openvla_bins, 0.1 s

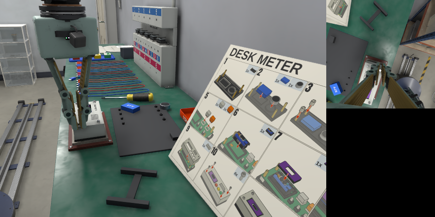R -214 26 605, -2 92 40, -88 17 -45, 7. Base. Camera 346, 1 -92 -40

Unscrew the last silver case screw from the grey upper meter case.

128 128 128 128 128 127 22 128 128 128
